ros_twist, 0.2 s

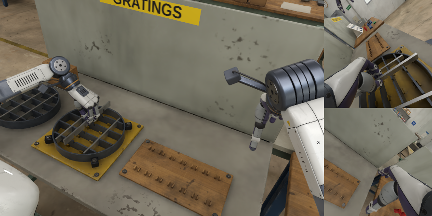R 556 -284 336, 0 0 -100, 100 0 0, 96, tips 15 -12 123, 21 106 124, 4 106 125, -13 107 122, -28 104 102. L 577 288 87, 0 -8 -100, -2 100 -8, 0, tips 14 -38 124, 24 -53 125, 5 -54 125, -10 -42 56, -22 -41 51. Camera 56 -243 734, 71 31 -63, 45 -89 7

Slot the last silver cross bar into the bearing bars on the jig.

right_twist: {linear: {x: 0.000, y: 0.000, z: 0.000}, angular: {x: 0.00, y: 0.00, z: 0.00}}
right_gripper: {position: 0.096}
right_thumb: {thumb_x: 0.000, thumb_y: 0.000, thumb_z: 0.000}
right_index: {index_x: 0.000, index_y: 0.000, index_z: 0.000}
right_middle: {middle_x: 0.000, middle_y: 0.000, middle_z: 0.000}
right_ring: {ring_x: 0.000, ring_y: 0.000, ring_z: 0.000}
right_little: {little_x: 0.000, little_y: 0.000, little_z: 0.000}
left_twist: {linear: {x: 0.005, y: 0.024, z: -0.060}, angular: {x: -0.02, y: 0.00, z: -0.08}}
left_gripper: {position: 0.000}
left_thumb: {thumb_x: 0.000, thumb_y: 0.000, thumb_z: 0.000}
left_index: {index_x: 0.000, index_y: 0.000, index_z: 0.000}
left_middle: {middle_x: 0.000, middle_y: 0.000, middle_z: 0.000}
left_ring: {ring_x: 0.000, ring_y: 0.000, ring_z: 0.000}
left_little: {little_x: 0.000, little_y: 0.000, little_z: 0.000}
